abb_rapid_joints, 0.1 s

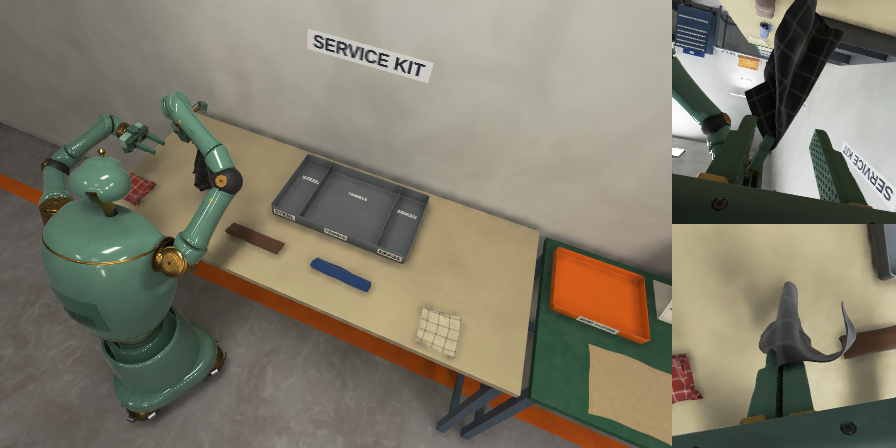R joints 154 23 -89 82 -115 136 14, 511 -107 334, 26 -1 -97, -3 -100 0, 2. L joints 88 54 -46 108 156 -67 -25, 515 109 248, 0 -98 -18, 100 0 0, 48. Torso joints 156. Base. Camera -358 -900 1287, 60 17 -78, 35 -93 7
T_ROB_R: MoveAbsJ [154.0,22.8,-89.0,81.6,-114.7,136.3,13.5], vmax, fine, tool0;
T_ROB_R: g_MoveTo 1.9;
T_ROB_L: MoveAbsJ [88.5,53.9,-45.8,107.5,156.4,-67.1,-25.0], vmax, fine, tool0;
T_ROB_L: g_MoveTo 47.5;
Set_torso [156.2];
Set_base [0.0,0.0,0.0];

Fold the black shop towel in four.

T_ROB_R: MoveAbsJ [154.8,21.4,-89.9,80.6,-115.8,138.1,18.3], vmax, fine, tool0;
T_ROB_R: g_MoveTo 0.4;
T_ROB_L: MoveAbsJ [87.5,53.0,-43.8,107.6,155.2,-68.1,-23.3], vmax, fine, tool0;
Set_torso [155.3];
Set_base [-0.1,-0.2,0.0];
